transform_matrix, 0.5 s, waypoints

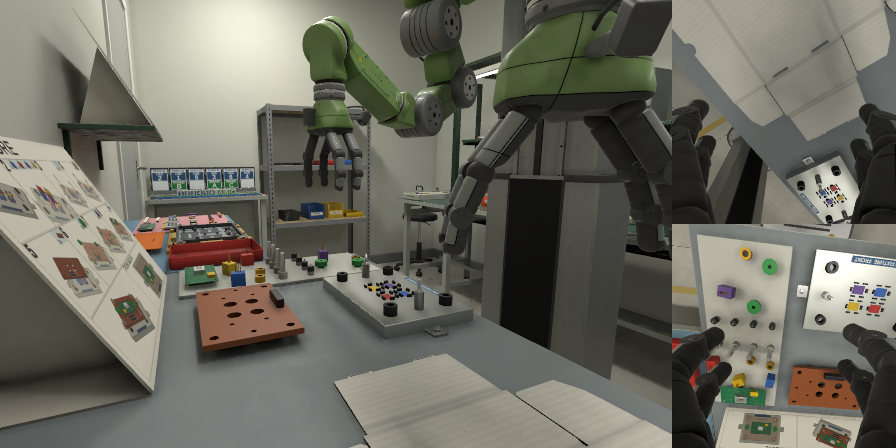R 391 -82 197, -1 0 -100, -13 99 0, 104, tips 18 -60 147, 18 60 147, -18 60 147, -18 -60 147. L 404 398 174, 0 0 -100, 83 -56 0, 126, tips 18 74 147, 18 -74 147, -18 -74 147, -18 74 147. Base. Camera 661 585 228, -38 -91 -16, -92 39 -1
right matrix: -0.991 -0.133 -0.009 0.391 -0.133 0.991 -0.002 -0.082 0.009 0.000 -1.000 0.197; gripper: 0.104; thumb: 0.018 -0.060 0.147; index: 0.018 0.060 0.147; middle: -0.018 0.060 0.147; ring: -0.018 -0.060 0.147
left matrix: 0.558 0.830 0.003 0.404 0.830 -0.558 0.000 0.398 0.001 0.003 -1.000 0.174; gripper: 0.126; thumb: 0.018 0.074 0.147; index: 0.018 -0.074 0.147; middle: -0.018 -0.074 0.147; ring: -0.018 0.074 0.147
base: 0.000 0.000 0.000

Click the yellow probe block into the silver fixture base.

right matrix: -0.660 -0.752 -0.004 0.491 -0.752 0.660 0.003 -0.077 0.001 0.005 -1.000 0.140; gripper: 0.072; thumb: 0.018 -0.047 0.147; index: 0.018 0.039 0.147; middle: -0.018 0.039 0.147; ring: -0.018 -0.039 0.147
left matrix: 0.558 0.830 0.002 0.404 0.830 -0.558 -0.001 0.398 0.000 0.003 -1.000 0.174
